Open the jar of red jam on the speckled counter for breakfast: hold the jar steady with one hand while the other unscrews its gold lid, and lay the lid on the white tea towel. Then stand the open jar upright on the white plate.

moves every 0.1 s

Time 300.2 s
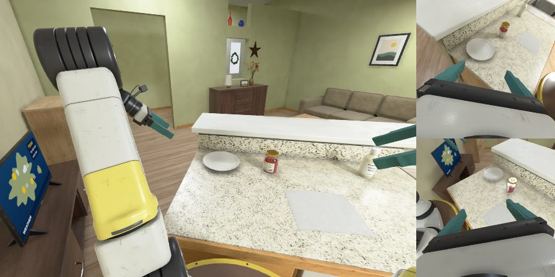C525 R604553346443563553562491578110e570488265 L460571425570567524533500406110e447501331

R500500499 L500499499
R498501505499500499500 L507501499
R495503515497501498500 L517505499501500499500
R492506527494502497500 L530509500501499497500
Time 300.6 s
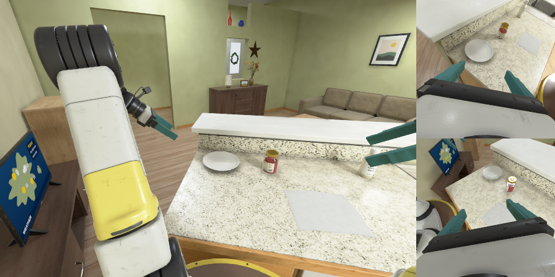C525 R602554351444566551563493578110e571488266 L465573425570566525533500406110e448501331

R489509537491503495500 L542512501502499496500
R488511543490504494500 L549514502502499496500
R488511545490504493500 L549515501502499496500
R487511545490505493500 L549515501502499496500
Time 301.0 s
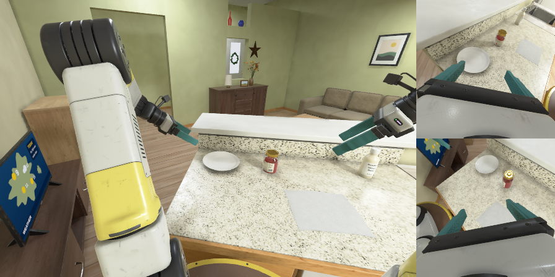C525 R598559368452576543566499575110e575489272 L484579426574562527534500406110e452499330

R487512544490505493500 L549515501502498496500
R488512544491505493500 L549515501502498495500
R488512545491505493500 L549515502502499495500
R487513545491505493500 L548516502502499496500
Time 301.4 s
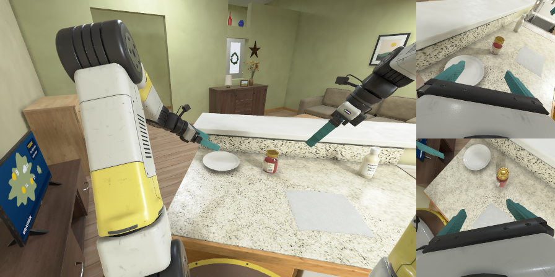C525 R592565391464588532572504570110e581492286 L509587428578555531537501407110e455500333

R488514544491505493500 L548517502502499496500
R488514543491505492500 L548516501502499496500
R488515543492505492500 L548517502502499496500
R488516543492505492500 L548517502502499495500
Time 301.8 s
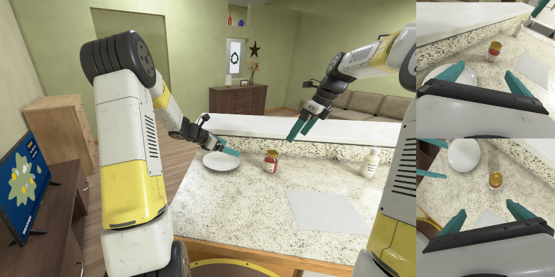C525 R586572410477595521577505564110e583500307 L530595429580549533538501408110e459503340

R488517542492505492500 L547518502502498495500
R488519541492505492500 L546519503502498496500
R489521540492505492500 L546520504502499496500
R489526538492505492500 L546522504502499495500
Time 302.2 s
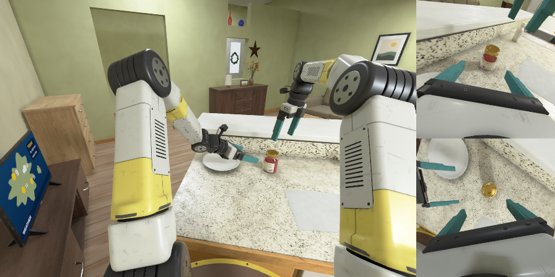C524 R581580429490599509583504556110e576514332 L551604431583543535539500408110e462510352

R491530535492505492500 L543524505502498495500
R494529525494504493500 L535522505502499496500
R496526512496503494500 L524518504
R499515503498502496500 L513511502501499499500
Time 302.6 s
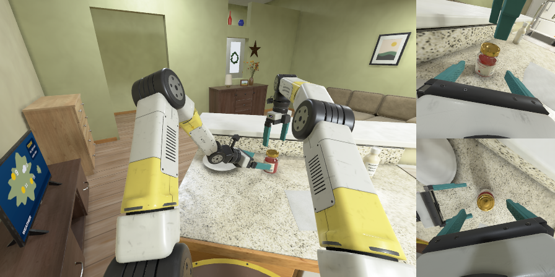C524 R579592439499600500586500551110e568535351 L565613433585538537540500408110e468520363

R500506499
hold
hold
hold
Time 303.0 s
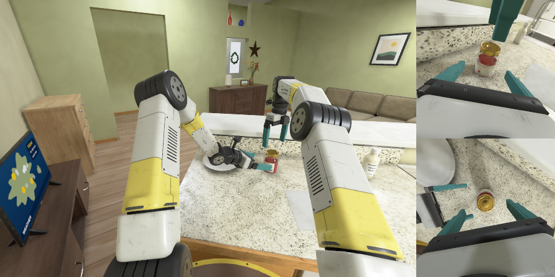C524 R579593439500600500586500551110e567536352 L565614433585538537540500409110e469521364

hold
R500499497
R500499496 L500498498
hold
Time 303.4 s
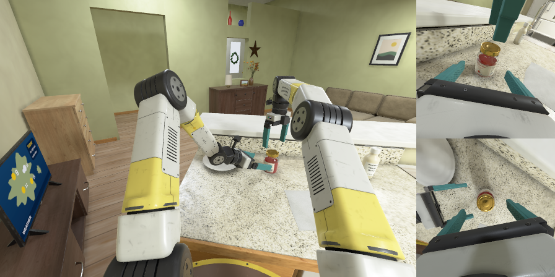C524 R579593439500600500586500551110e567536351 L565613433585538537540500409110e469520364

hold
hold
R501506497500500500474 L511504502
R502514496 L521508506
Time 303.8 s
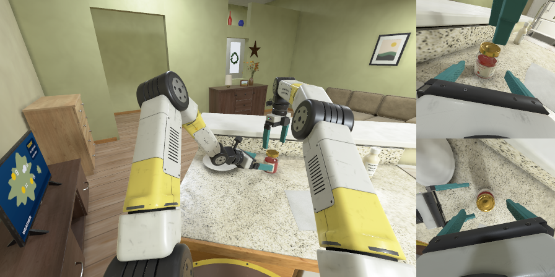C524 R579595438500600500586500551110e568535351 L569615434585538537540500408110e471521365

R502519497 L528511510
R500520497 L530512512
R499519498 L528511510
R500515498 L523509508501500500476
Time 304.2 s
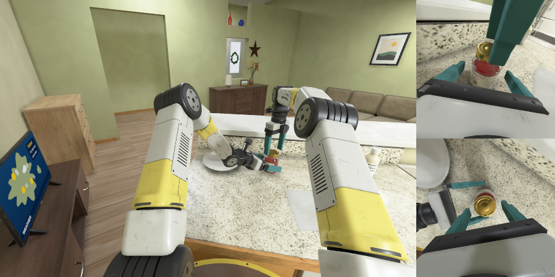C524 R579603438500600500586500551084e568533350 L580620438585538537540500408110e478529371

R500510498 L516506506
R500506498 L510503503
R499503499 L504501501
hold
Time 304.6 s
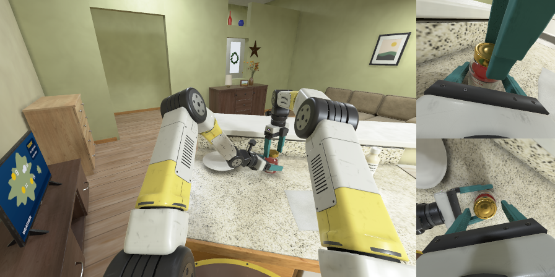C524 R579607438500600500586500550084e569534350 L585622440585538537540501408086e482532373

L500499499
R500499498500500500460 L500498499500500500460
R500499498500500500460 L500499499500500500460
R500499498500500500460 L500499498500500499460
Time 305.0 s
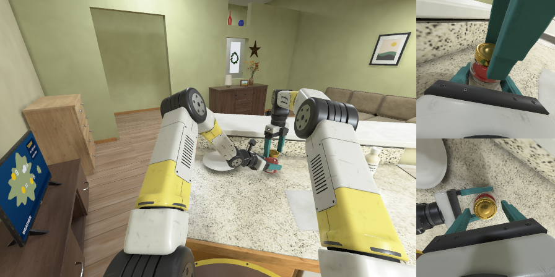C524 R579606438500600500586500550078e569534350 L585622441585538537540500408071e482532373

L500499498500500500490
R500500498500500500460 L500499498500500500490
R501500499501500500490 L500499498500500500490
R500500499500500500490
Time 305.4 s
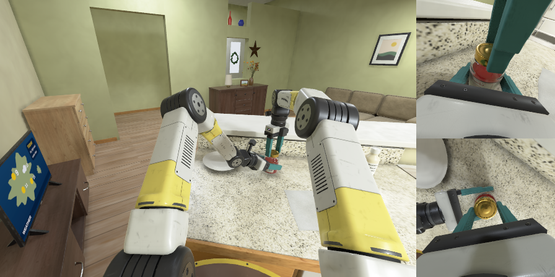C524 R579606438500600500586500551060e569533350 L585622441585538537540500409072e482532373

R500500499500500500490
hold
hold
hold
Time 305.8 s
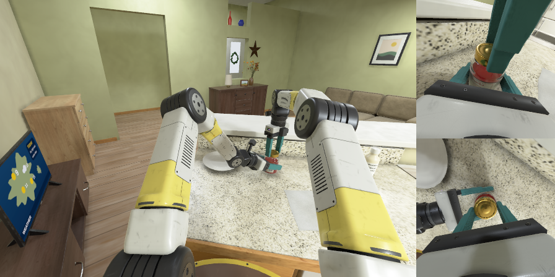C524 R579606438500600500586500551060e569534350 L585622441585538537540500409072e482532373

hold
R500500499501489500500
R500500499501476500500
R500499499500461500500 L500499498
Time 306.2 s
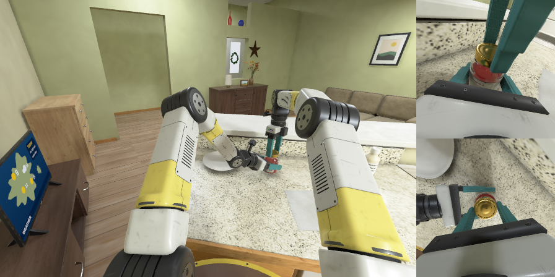C524 R579606438500600500572500570060e569534350 L585622441584537539542500409072e483532372

R500499499500450500500e510508502
R500499498501447500500
R500499498501447500500
R500499498500447500500
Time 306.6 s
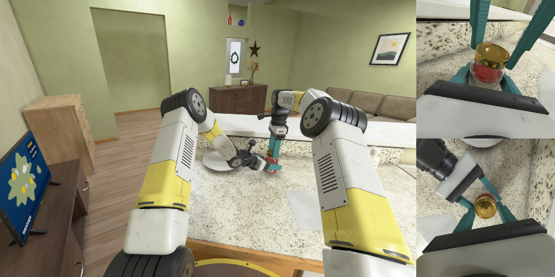C524 R579606438500600500499500600060e573534349 L585622441585537538540500409072e482532373

R500499499500447500500
R500499498500447500500
R500499498500446500500
R500499498500446500500
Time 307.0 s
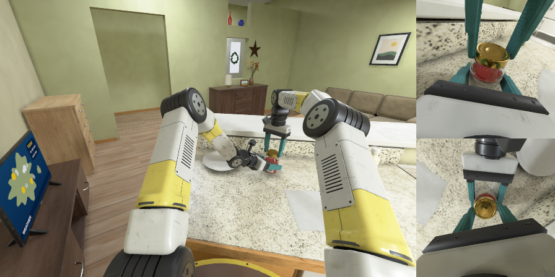C524 R579606438500600500426500567060e575536349 L585622440585538538540500409072e482532373

R500499498500447500500
R500499497500447500500
R500499497500447500500
R501499497500447500500e507511504
